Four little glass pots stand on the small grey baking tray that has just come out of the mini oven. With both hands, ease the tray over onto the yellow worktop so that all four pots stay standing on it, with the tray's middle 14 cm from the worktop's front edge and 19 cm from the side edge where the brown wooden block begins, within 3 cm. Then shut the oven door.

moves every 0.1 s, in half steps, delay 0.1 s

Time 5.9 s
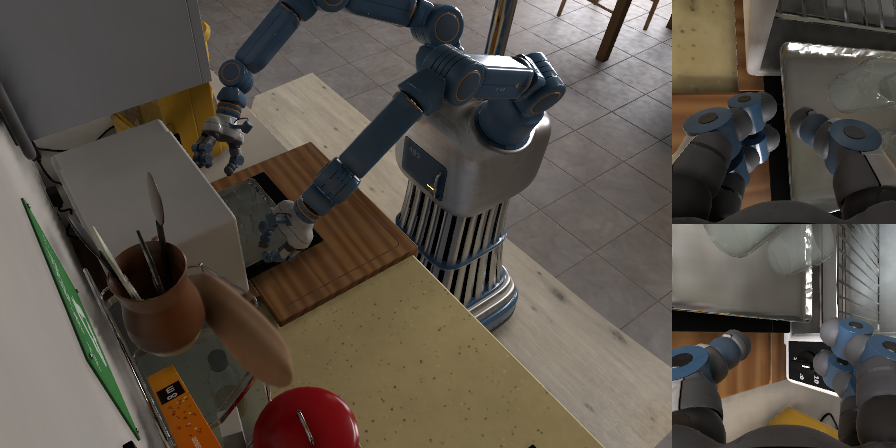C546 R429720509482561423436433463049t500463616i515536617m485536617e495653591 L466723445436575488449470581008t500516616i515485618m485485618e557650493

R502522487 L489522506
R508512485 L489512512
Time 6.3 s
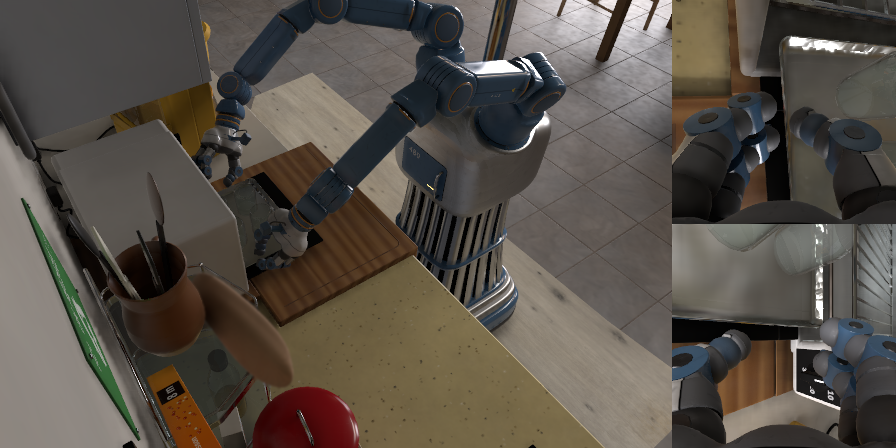C546 R429724506482560422436433463049t500463616i515536617m485536617e494656589 L463727447435575488449470581008t500516616i515485618m485485618e555653494

R509506489 L495510510
hold
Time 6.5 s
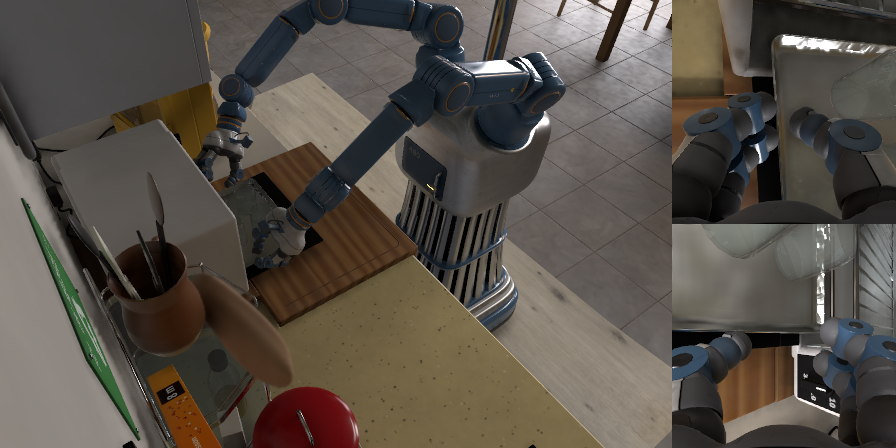C546 R430724505481561423436432463049t500464615i515536617m485536617e494656589 L462727448435575487449470581008t500516616i515485618m486485618e555653494

Lm498501500
R506504492497500499500t500498501
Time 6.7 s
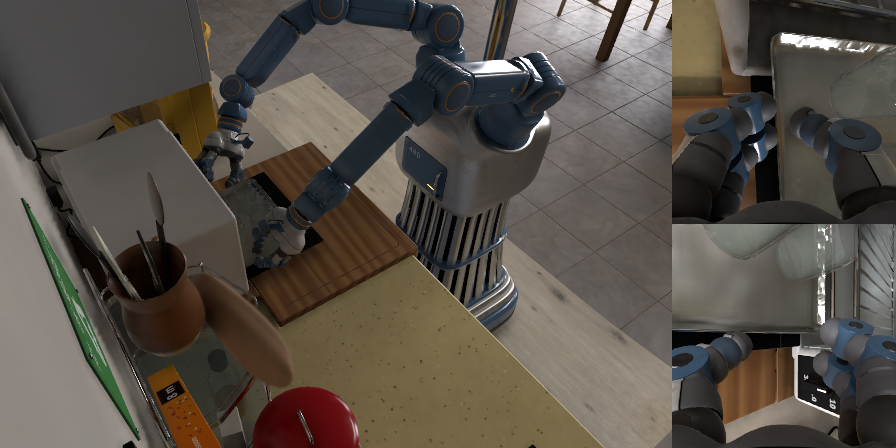C546 R430724505481561423437432462049t500464615i515536617m485536617e495656589 L462727448435575487449470581008t500516616i515485618m487484618e555653494

hold
Lm496502500
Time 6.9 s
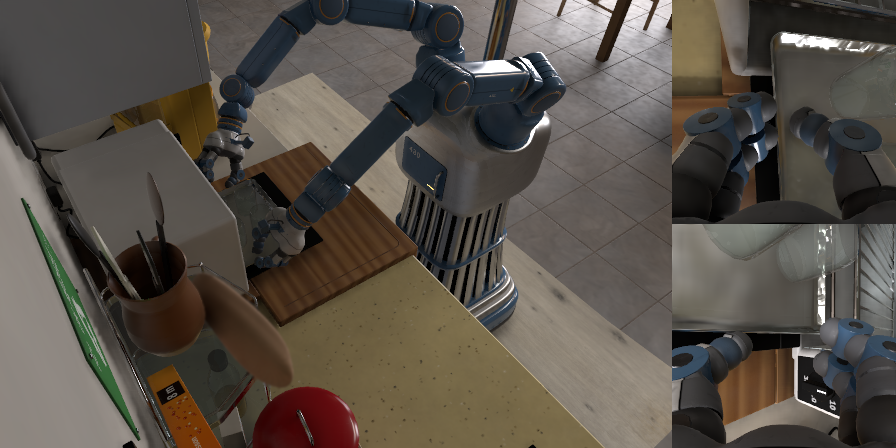C546 R430724505481561423437432463049t500464615i515536617m485536617e494656589 L462727448435575487449470581008t500516616i515485618m487484618e555653494

R506504494499500496500t500497501
R512504498501502491500 L504504507m495502499
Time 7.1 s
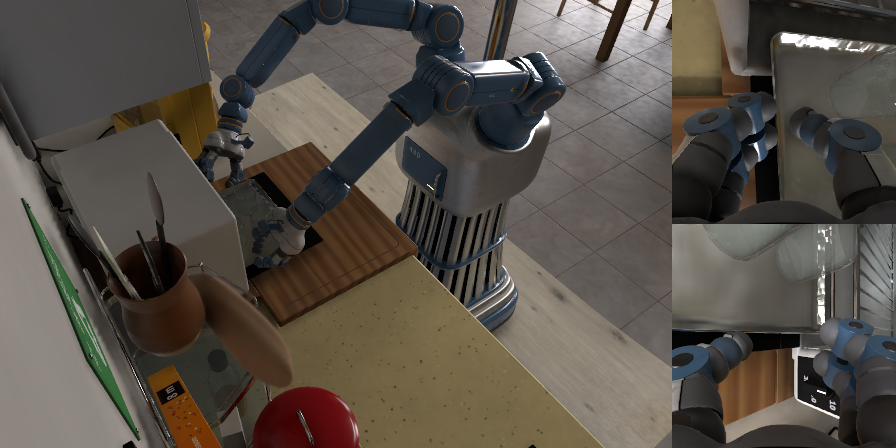C546 R430724505481561423437432463049t500464616i515536617m485536617e494656589 L462727448435575487449470581008t500516616i515485618m487485618e555653494

R522504503505502482500 L512500511501504502500
R533504510508504472500t500496501 L521500514501508502500
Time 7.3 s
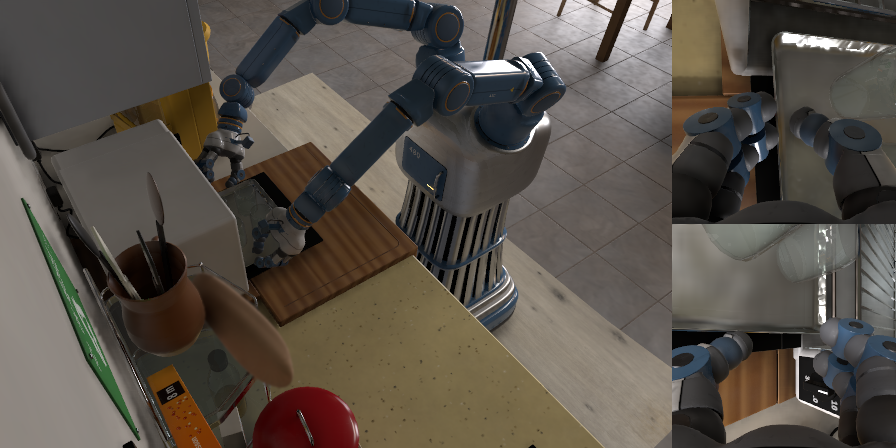C546 R431725505482562423435434463048t500465616i515536617m485536617e495655588 L463727448435575487449470581008t500516616i515485618m487485618e555653494

R543506515510504465500 L526500517502508499500m495502499
R547508516509504463500 L530500520502508499500m495503499
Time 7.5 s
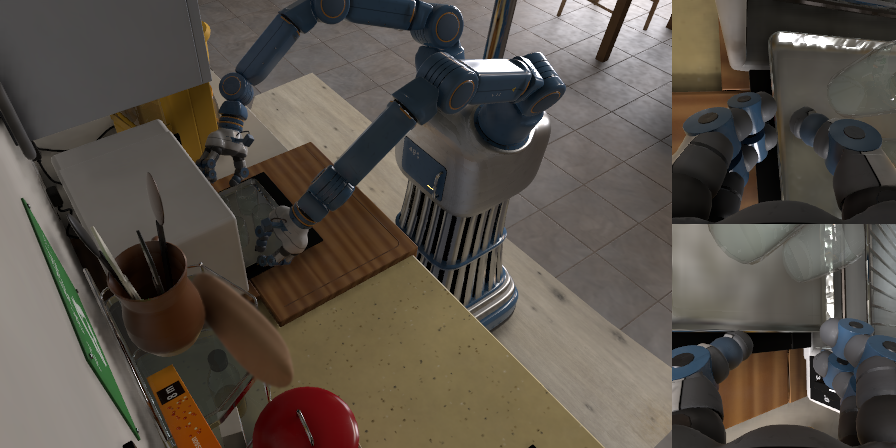C546 R434725507488567426427444461048t500465616i515536617m485536617e497652587 L465727449434575489452470583008t500516616i515485618m486485618e558649492

R551510513508504461500t500495501 L529500518500510500500
R552510512510504461500t500494501 L530502515500510500500m495503499
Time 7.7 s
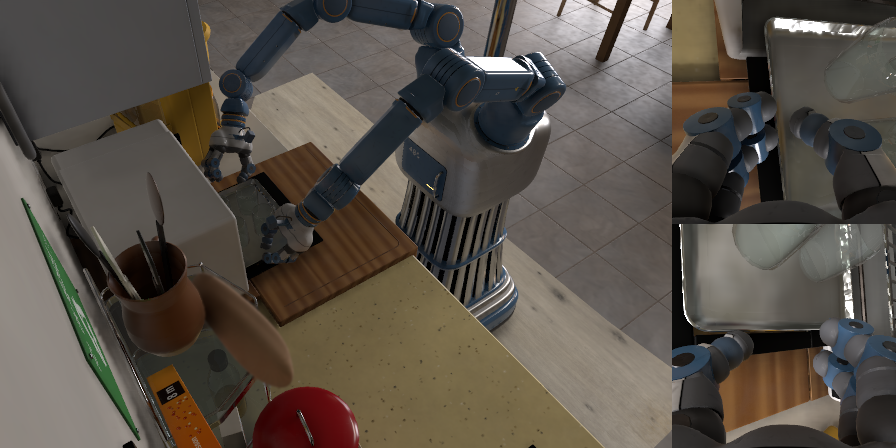C546 R438726510495570429420455461047t500466615i515536617m485536617e497651586 L468727451434575491455470584008t500516616i515485618m485484618e561646490

R554510510510504461500t500492501e509494482 L530502515502510499500
R549510509508504466500e504498486 L528502514502508499500
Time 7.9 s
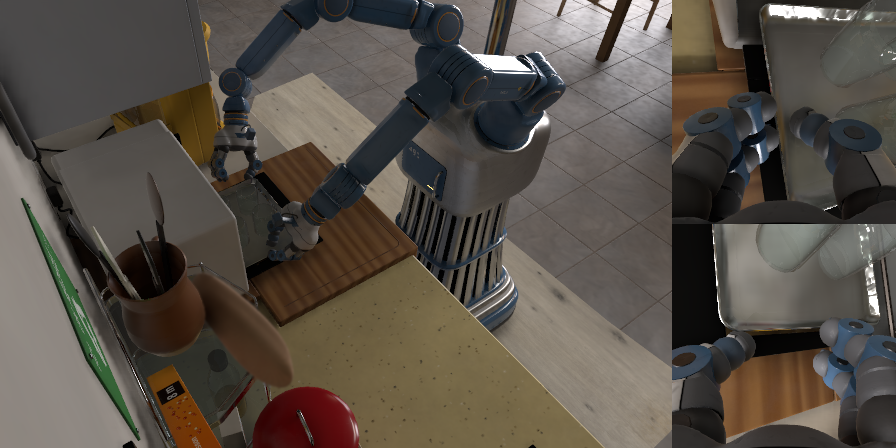C546 R441726512502573431415465461046t500467615i515536617m485536617e498650585 L470727453434575493457470585008t500516616i515485618m485485618e563645490

R543510503505500471500t500491502e501506489 L522502510500506500500m497501499
R529512493505490475500t500492502 L511504503
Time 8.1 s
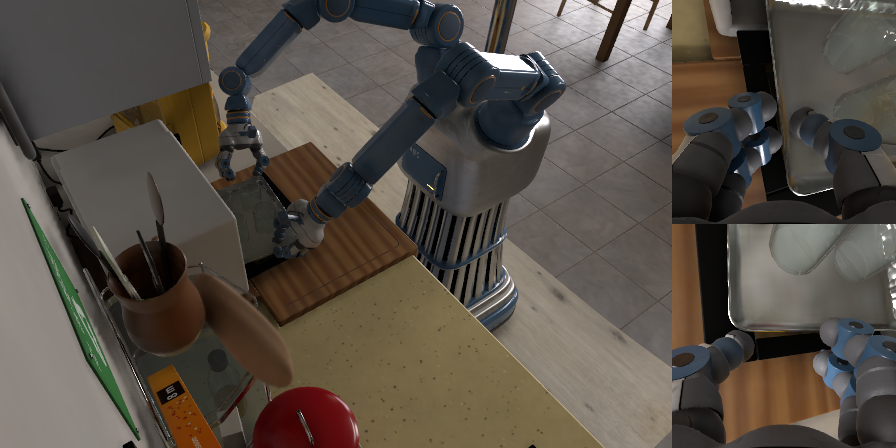C546 R446727514511575435410479461048t500465615i515536617m485536617e498650584 L474727455434575496460470587007t500516616i515485618m482488617e566643488

R519514481505480482500t500492502 L504506499m499499500
R515514476503474489500 L499506503m499498501
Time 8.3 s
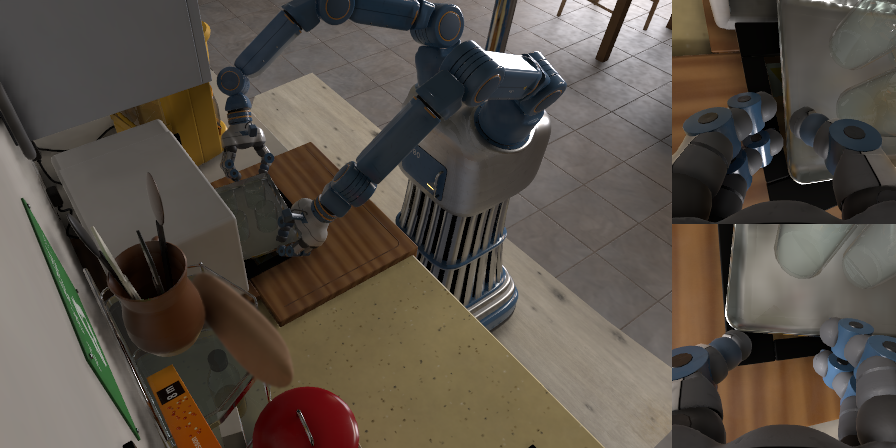C546 R447728515521575437412487455050t500463616i515536617m485536617e497656581 L475727455434575496461470587006t500516616i515485618m482488616e567642487

R515512476501474496500 L496506508m500497502
R515512476497486499500 L494504513m500496502
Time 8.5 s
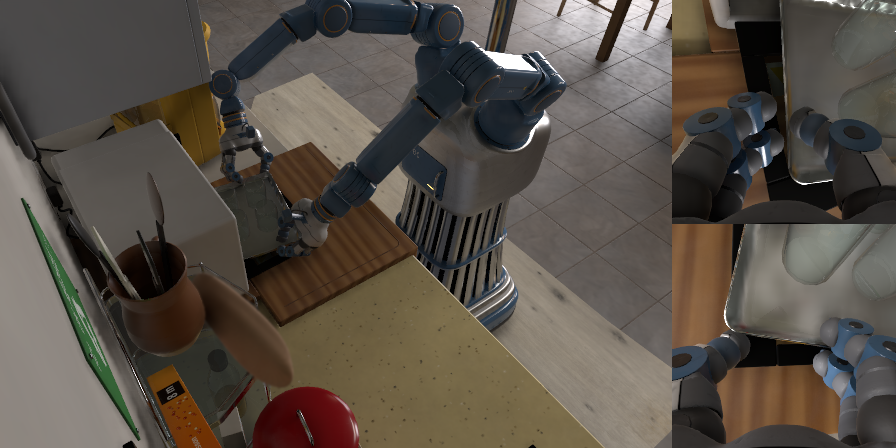C546 R448728513530575441417490446051t500462616i515536617m484535617e496663579 L475727456434575496461470587006t500516616i515485618m482489616e566642488

R515514476 L492504515m501496502
R518512477497498499500t500496501 L494502513m500496502
